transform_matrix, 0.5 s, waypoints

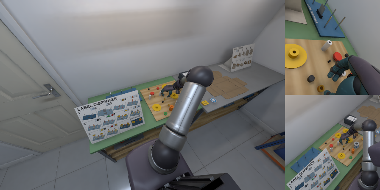R 496 -312 73, 0 0 -100, 74 68 0, 28, tips 15 25 124, 24 68 125, 6 68 125, -10 40 66, -22 39 59. Base. Camera 15 123 764, 62 -25 -75, -37 -93 0
matrix: -0.676 0.737 0.002 0.496 0.737 0.676 0.004 -0.312 0.001 0.004 -1.000 0.073; gripper: 0.028; thumb: 0.015 0.025 0.124; index: 0.024 0.068 0.125; middle: 0.006 0.068 0.125; ring: -0.010 0.040 0.066; little: -0.022 0.039 0.059
base: 0.000 0.000 0.000

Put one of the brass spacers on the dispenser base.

matrix: -0.676 0.737 0.003 0.496 0.737 0.676 0.004 -0.313 0.001 0.005 -1.000 0.026; gripper: 0.022; thumb: 0.015 0.029 0.124; index: 0.023 0.066 0.125; middle: 0.006 0.065 0.125; ring: -0.010 0.041 0.066; little: -0.021 0.039 0.059
